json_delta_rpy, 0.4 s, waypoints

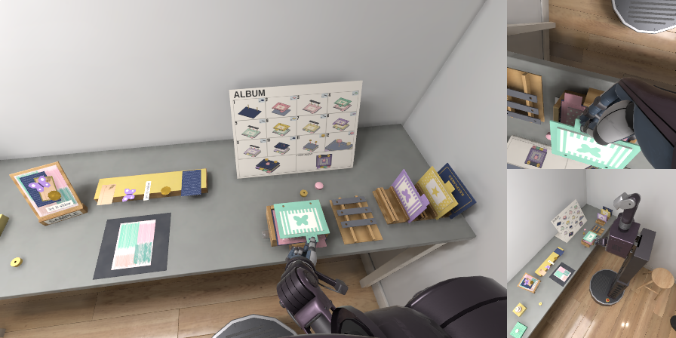R 306 -223 938, 78 -60 -19, -12 15 -98, 0, tips 12 35 103, 20 42 105, 5 43 104, -9 36 47, -19 35 43. Base. Camera 120 -20 1576, 57 -14 -81, -24 -97 0

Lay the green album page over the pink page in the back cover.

{"arm": {"position": {"x": -0.4, "y": 1.5, "z": -9.9}, "thumb": {"thumb_x": 7.0, "thumb_y": 34.0, "thumb_z": -23.0}, "index": {"index_x": -6.1, "index_y": -21.5, "index_z": -12.2}, "middle": {"middle_x": -1.3, "middle_y": -16.4, "middle_z": -10.4}, "ring": {"ring_x": -0.2, "ring_y": 0.2, "ring_z": -0.1}, "little": {"little_x": 0.3, "little_y": 0.0, "little_z": 0.0}}}
